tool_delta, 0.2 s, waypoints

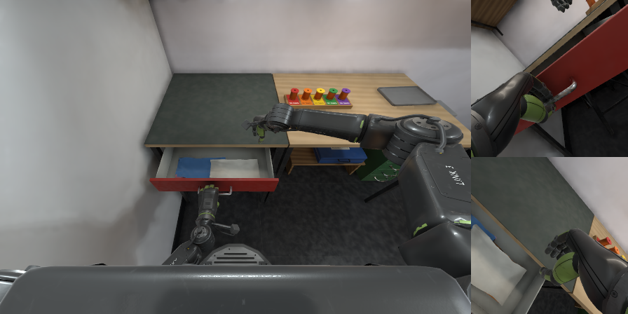R 96 522 476, 0 100 0, -24 0 97, 29, tips 15 25 124, 21 69 125, 4 69 125, -13 70 122, -28 72 109. L -87 684 288, 0 84 54, -1 54 -84, 0, tips 15 -41 122, 20 -54 123, 4 -54 123, -12 -57 121, -27 -58 109. Base. Head 0 54. Camera 1416, 0 81 58, 100 0 0

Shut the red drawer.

R500500500500500500501t500500500i500499500m500499500l500500500 L500496498501500499500t503474487i501511496m500503498r500502499l500502500 B507500500
